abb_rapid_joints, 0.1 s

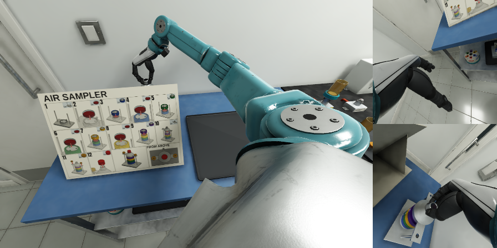R joints 80 51 -49 57 90 -76 -38, 614 -416 1039, 2 3 -100, 80 60 4, 17, tips 16 29 125, 21 60 125, 4 61 124. L joints 5 10 -13 144 0 -106 16, 363 196 892, -6 0 -100, -100 0 6, 96, tips 15 12 123, 21 -106 124, 4 -106 125. Torso joints 305. Base. Head -53 46. Camera 116 -63 1362, 42 -55 -72, -80 -61 0
T_ROB_R: MoveAbsJ [80.2,51.3,-48.7,56.9,89.6,-75.9,-38.1], vmax, fine, tool0;
T_ROB_R: g_MoveTo 16.5;
T_ROB_R: Set_thumb [16.5,28.8,124.5];
T_ROB_R: Set_index [21.1,59.9,124.8];
T_ROB_R: Set_middle [3.7,60.9,123.8];
T_ROB_L: MoveAbsJ [4.5,10.0,-12.5,143.8,0.4,-106.3,16.0], vmax, fine, tool0;
T_ROB_L: g_MoveTo 96.0;
T_ROB_L: Set_thumb [15.1,12.0,123.1];
T_ROB_L: Set_index [21.2,-105.7,124.2];
T_ROB_L: Set_middle [4.1,-106.2,125.3];
Set_torso [305.0];
Set_base [0.0,0.0,0.0];
Set_head [-52.7,45.9];

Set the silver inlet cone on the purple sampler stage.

T_ROB_R: MoveAbsJ [79.6,50.8,-49.2,55.7,89.3,-75.7,-38.8], vmax, fine, tool0;
T_ROB_R: g_MoveTo 1.4;
T_ROB_R: Set_thumb [16.7,50.2,117.7];
T_ROB_R: Set_index [20.3,47.6,120.5];
T_ROB_R: Set_middle [4.0,57.2,122.9];
T_ROB_L: MoveAbsJ [5.0,9.9,-12.7,143.6,0.3,-106.6,16.0], vmax, fine, tool0;
Set_base [0.1,0.1,0.0];
